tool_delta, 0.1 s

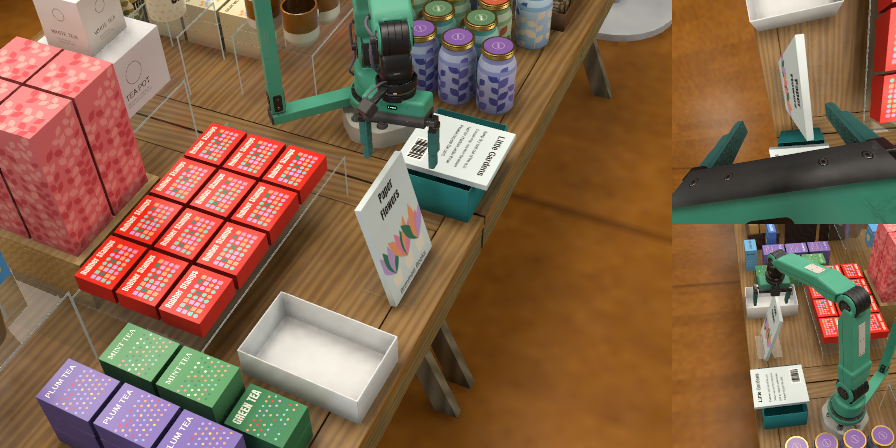R 35 1059 1190, 1 99 -17, -91 8 40, 110. Camera 1350, -5 72 70, 100 7 0

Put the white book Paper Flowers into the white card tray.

R504509510501503510500
